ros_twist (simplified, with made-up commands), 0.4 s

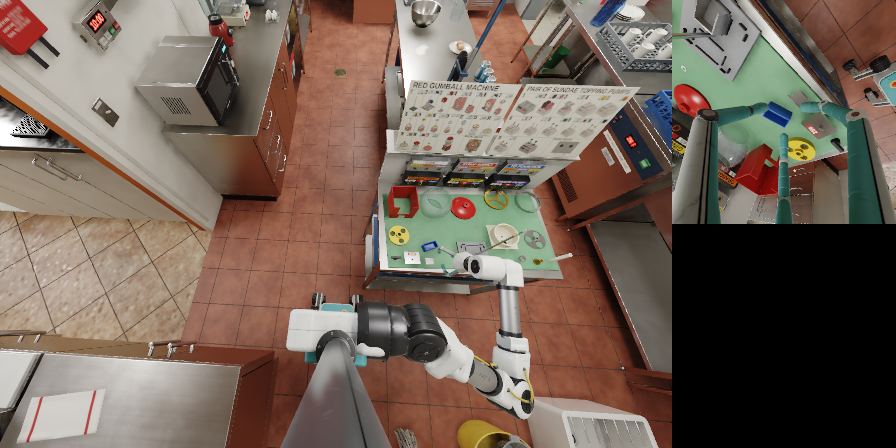R 328 -489 1018, 36 0 -93, -26 96 -10, 56, tips 0 -34 200, 30 17 199, -30 17 199. Base. Camera 29 -8 2024, 40 3 -92, 6 -100 -1

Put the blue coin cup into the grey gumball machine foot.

twist: {linear: {x: 0.030, y: 0.017, z: 0.043}, angular: {x: -0.53, y: 0.13, z: 1.13}}
gripper: {position: 0.056}
thumb: {thumb_x: 0.000, thumb_y: 0.000, thumb_z: 0.000}
index: {index_x: 0.000, index_y: 0.000, index_z: 0.000}
middle: {middle_x: 0.000, middle_y: 0.000, middle_z: 0.000}
cmd_vel: {linear: {x: 0.000, y: 0.000}, angular: {z: 0.000}}
